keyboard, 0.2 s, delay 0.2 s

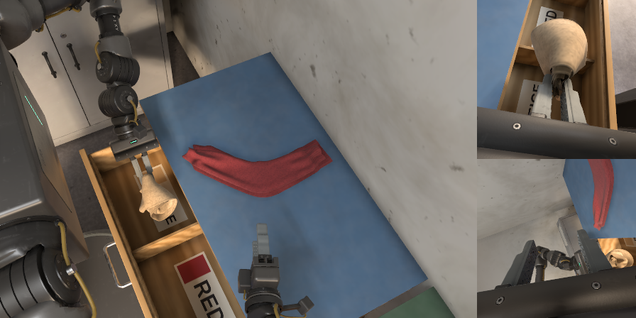R 75 907 324, -2 22 98, -7 97 -22, 55. L -193 1077 537, 31 65 -69, -91 -1 -42, 12. Base. Camera 1926, 3 87 49, 100 -4 0

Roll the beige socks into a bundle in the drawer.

R> a6 f4 s8 k2 q4 l19 L> a2 f38 s1 i1 q1 j1 x5
